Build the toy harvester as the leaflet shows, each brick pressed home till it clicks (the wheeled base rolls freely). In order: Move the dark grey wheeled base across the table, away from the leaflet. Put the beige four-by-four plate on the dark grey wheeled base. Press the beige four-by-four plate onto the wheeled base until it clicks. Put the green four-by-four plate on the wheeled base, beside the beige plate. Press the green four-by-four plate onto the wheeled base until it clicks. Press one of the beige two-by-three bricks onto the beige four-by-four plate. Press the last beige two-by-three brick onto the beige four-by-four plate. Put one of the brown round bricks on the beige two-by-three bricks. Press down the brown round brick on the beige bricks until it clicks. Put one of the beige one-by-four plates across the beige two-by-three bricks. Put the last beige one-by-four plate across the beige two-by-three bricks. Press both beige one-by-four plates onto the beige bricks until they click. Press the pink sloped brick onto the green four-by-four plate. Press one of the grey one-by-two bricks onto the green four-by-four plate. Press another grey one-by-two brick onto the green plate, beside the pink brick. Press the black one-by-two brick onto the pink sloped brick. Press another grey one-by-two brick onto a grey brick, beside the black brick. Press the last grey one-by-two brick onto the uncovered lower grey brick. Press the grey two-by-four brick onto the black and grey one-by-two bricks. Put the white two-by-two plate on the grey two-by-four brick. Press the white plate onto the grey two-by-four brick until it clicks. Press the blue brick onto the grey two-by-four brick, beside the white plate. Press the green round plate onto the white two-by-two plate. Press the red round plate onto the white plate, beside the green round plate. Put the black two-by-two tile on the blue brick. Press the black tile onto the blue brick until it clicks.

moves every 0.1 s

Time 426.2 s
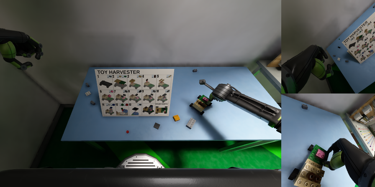C554 R610651346501600500576499565016t515523624i515564625m507545563r490543556l478542551e622579263 L408562325501600500483500402012t517472606i517434607m506456574r490460566l479461559e365553249 E500554

R499500498499500500500t502514497i502487497
R499499498t501506499i501495499
Rt500499500i500501500
R500498499t500497500i500502500
Rt500495500i500504500
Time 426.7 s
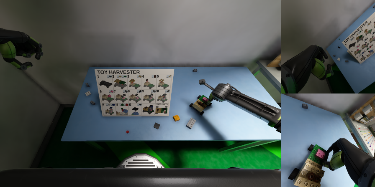C554 R609651345501600499576500566019t515522624i515566626m507545563r490543556l478542551e622579263 L408562325501600500483500402012t517472606i517434607m506456574r490460566l479461559e365553249 E500554

R501496499t500492500i500511500m500499504r500498504l500499503
R501490498t500495500i500509500m500500506
R500484495t500499500m499500506r500498507l501498506
R500483483m499500506r500500504
R500485470m499499505r500500504l500500503
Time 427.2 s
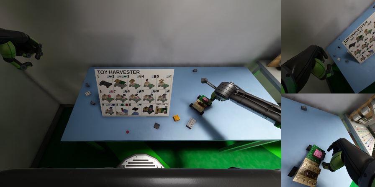C554 R609647344501600499576500566029t515516624i515576626m506544569r490541561l478540556e624575260 L408562325501600500483500402012t517472606i517434607m506456574r490460566l479461559e365553249 E500554

R500491464r500500502l500500502
R500496465m500500502r500500502l500500502
R501499471r500500502
R500500479
R500500489r500499501
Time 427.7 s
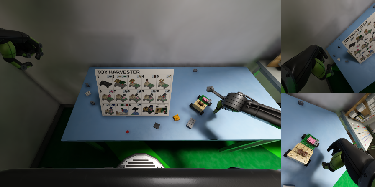C554 R609644326501600499576500565028t515517624i515576626m506543574r490541565l478539559e629567250 L408562326501600500483500402012t517472606i517434607m506456574r490460566l479461559e365553249 E500554

hold
R500499499
hold
hold
B502495504
B505486510
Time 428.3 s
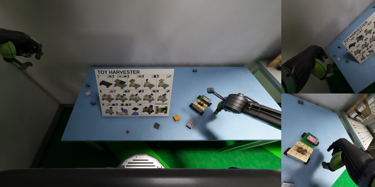C554 R610644325501600499576500565028t515517624i515576626m506543574r490540566l478539559e630567250 L408562326501600500483500402012t517472606i517434607m506456574r490460566l479461559e366553250 E500554

B510476517
B514468524
B517459530
B520452535
B523447539
